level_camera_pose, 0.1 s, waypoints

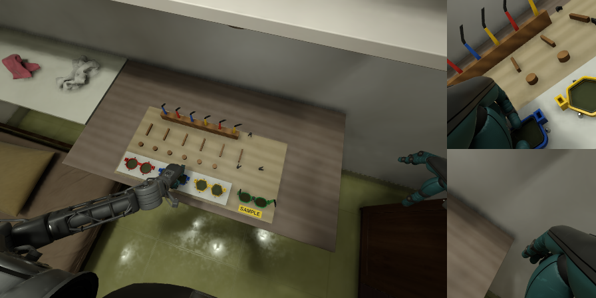R 477 480 99, 0 100 0, 30 0 96, 96, tips 15 -12 123, 21 106 124, 4 106 125, -13 107 122. L -188 793 171, 0 100 0, -31 0 -95, 9, tips 17 -29 106, 18 -63 107, 6 -43 73, -10 -40 66. Base. Head 17 69. Camera 821, 0 93 36, 100 0 0
R619620275500600500530500596096t500500500i500500500m500500500r500500500 L453698293500600500469500405009t500500500i500500500m500500500r500500500 B500500500 E500500

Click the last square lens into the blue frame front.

L453699293501600500469501405007t500498500i500502500m500500499r500500499 B500499500 E501499
